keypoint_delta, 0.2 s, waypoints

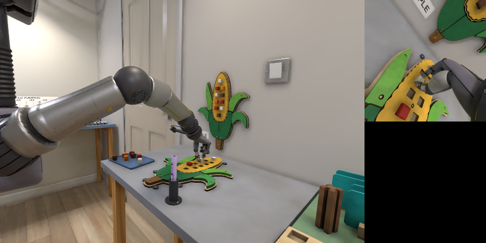R 85 254 753, 1 100 -2, 78 0 62, 5, tips 12 26 104, 13 51 105, 6 38 53, -9 36 47. Base. Camera 286, 0 13 99, 100 -2 0

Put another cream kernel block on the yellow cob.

R499503500505500502496500496t501513496i502487495m500499501r500500500
